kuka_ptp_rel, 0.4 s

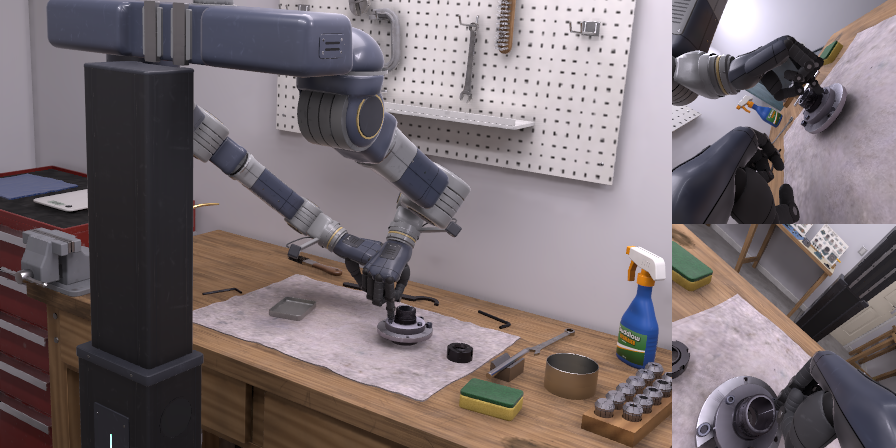R joints 1 59 -74 35 77 -106 -151, 456 -79 65, 0 0 -100, -100 -8 0, 0, tips 21 44 80, 18 47 124, 6 43 74, -10 40 66, -22 39 60. L joints 22 63 -119 41 2 46 40, 571 21 57, 30 -41 -86, 9 91 -41, 8, tips 17 -31 106, 18 -64 107, 7 -44 74, -10 -40 66, -21 -39 59. Torso joints 789. Base. Camera -932 -956 677, 78 57 -26, 60 -80 4

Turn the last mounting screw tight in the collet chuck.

R: PTP_REL {A1 8.74, A2 -4.53, A3 6.50, A4 5.35, A5 1.52, A6 4.93, A7 19.35}
L: PTP_REL {A1 -0.34, A2 -0.01, A3 0.04, A4 -0.40, A5 0.04, A6 0.12, A7 0.17}
L: GRIP(8.4)
